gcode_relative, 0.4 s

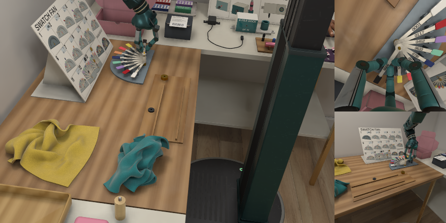R 421 -196 62, 2 1 -100, 99 15 2, 10, tips 0 -16 152, 11 6 151, -10 6 151. Base. Camera 196 1151 766, 6 -80 -60, -99 -13 7

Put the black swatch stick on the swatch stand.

G91 G1 X0.0 Y0.0 Z0.0 A0.0 B0.0 C0.0 S11.5
M100 (thumb) 0.0 -6.2 2.2
M100 (index) 4.1 2.5 1.4
M100 (middle) -4.3 3.0 1.8
